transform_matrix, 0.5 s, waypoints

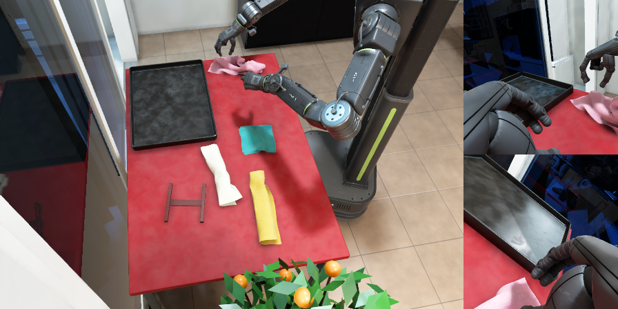R 614 -33 91, 6 16 -99, 90 42 12, 30, tips 13 18 105, 20 61 105, 6 61 105, -8 34 55, -18 33 50. L 455 171 143, 14 -59 -80, -98 5 -20, 25, tips 13 -21 104, 20 -58 105, 5 -58 105, -9 -34 56, -18 -33 50. Base. Camera 293 1263 1161, 13 -58 -81, -97 -23 1
right matrix: -0.436 0.898 0.057 0.614 0.892 0.423 0.159 -0.033 0.119 0.120 -0.986 0.091; gripper: 0.030; thumb: 0.013 0.018 0.105; index: 0.020 0.061 0.105; middle: 0.006 0.061 0.105; ring: -0.008 0.034 0.055; little: -0.018 0.033 0.050
left matrix: -0.160 -0.978 0.137 0.455 -0.808 0.050 -0.587 0.171 0.567 -0.205 -0.798 0.143; gripper: 0.025; thumb: 0.013 -0.021 0.104; index: 0.020 -0.058 0.105; middle: 0.005 -0.058 0.105; ring: -0.009 -0.034 0.056; little: -0.018 -0.033 0.050
base: 0.000 0.000 0.000

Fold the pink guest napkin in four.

right matrix: -0.508 0.861 -0.002 0.661 0.861 0.508 0.010 -0.015 0.009 0.004 -1.000 0.032; little: -0.018 0.033 0.049
left matrix: -0.161 -0.977 0.137 0.455 -0.807 0.050 -0.588 0.171 0.568 -0.206 -0.797 0.143; thumb: 0.013 -0.021 0.105; little: -0.018 -0.033 0.049
